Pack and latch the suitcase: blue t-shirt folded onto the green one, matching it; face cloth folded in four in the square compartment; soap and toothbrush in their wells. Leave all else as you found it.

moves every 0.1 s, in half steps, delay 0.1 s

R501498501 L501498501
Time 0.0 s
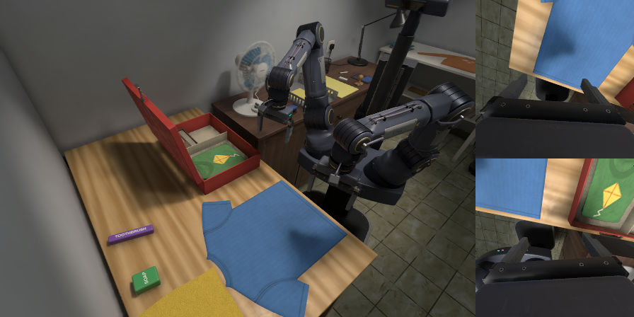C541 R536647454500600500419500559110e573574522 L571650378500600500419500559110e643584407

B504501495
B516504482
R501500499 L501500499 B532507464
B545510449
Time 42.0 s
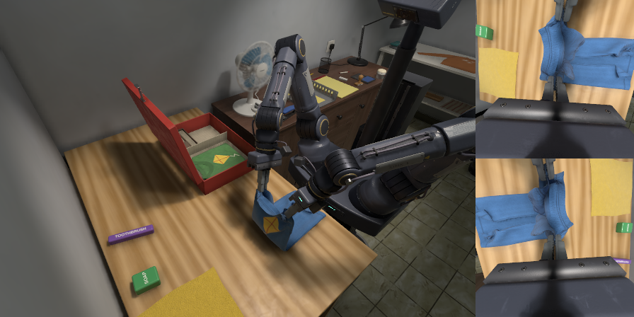C541 R523658393495590458422470445003e548577487 L541658369458590507574530560004e638577368

hold
hold
hold
hold
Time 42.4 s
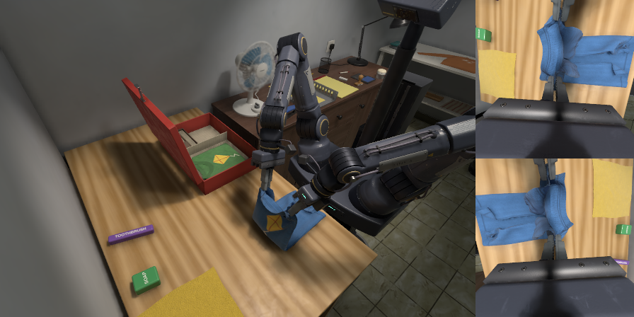C541 R525658395494590457424468444003e550576489 L543658371458590506575531558004e641576370

hold
R501498501
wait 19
R518504513499494504500 L518504513497506503500
R532510524497490506500 L534510525495510506500
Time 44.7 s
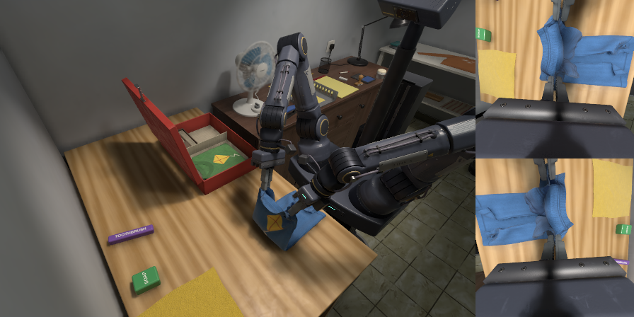C541 R525658395494590457424468444003e550576489 L543658371458590506575531558004e641576370

R540514531496488507500 L542514531493510507500
R538520529496488507500 L542520531495510506500
R537524528496488507500 L539526528493512505500
R535528527496490507500 L538528527493512505500
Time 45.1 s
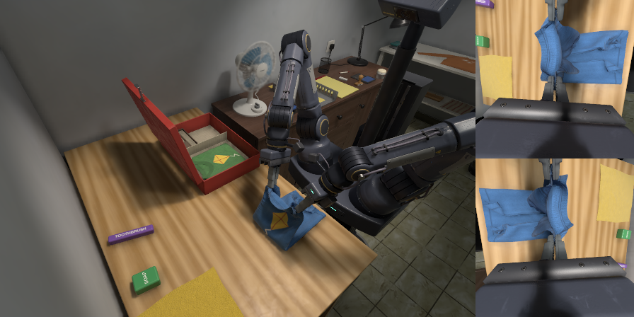C541 R532661400494589454430463439003e554575495 L551661377454589506578537551004e648575373

R534532525498490509500 L537530528495512506500
R532534524498488509500 L534532525495510506500
R531536523496488507500 L532536524493510505500
R531536523497490506500 L529538524494510503500
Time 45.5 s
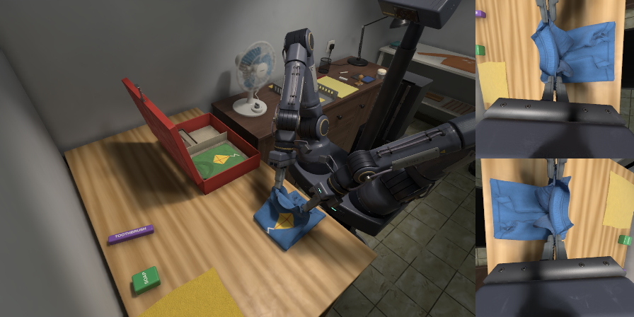C541 R539668405492587452437458434003e557574498 L558668382451587506580542543004e652574375

R526538521497492506500 L529540521496510504500
R525540520497492506500 L528540520495508506500
R523540519497492506500 L526538519493508505500
R522540517496490507500 L523538519494508503500
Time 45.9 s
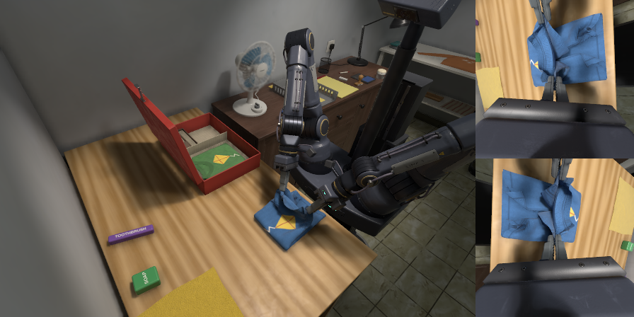C541 R544676410492586449444454431003e557574498 L564677386449586506581546536004e652574375

R520536513497492506500 L521536516496508504500
R519530512497494506500 L518532513496506504500
R513520509499494504500 L515522511497506503500
R507510507
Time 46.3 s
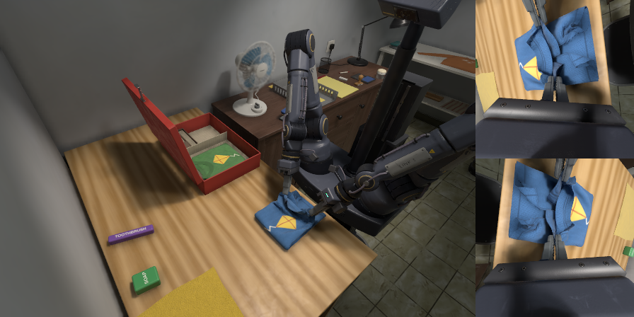C541 R549684412491584447450450429003e558573492 L568684390446584506582550530004e647573377

hold
hold
R501498501
hold
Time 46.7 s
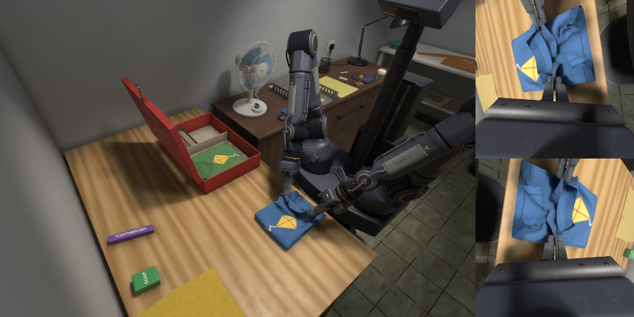C541 R549686413491584447451450429003e559573490 L569686390446584506582550528004e645573378

hold
L501500501
hold
hold
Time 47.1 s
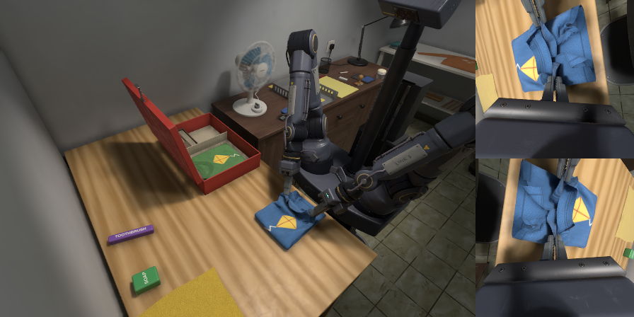C541 R549686413491584447451450429003e559573490 L569686390446584506582550528004e645573378

hold
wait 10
R506506503e513494482 L506508505501502499500e487494520
R509510505499498501500e534488466 L509512508500502500500e475488545
R512510508499496501500e548486460 L509510508499504501500e475486563
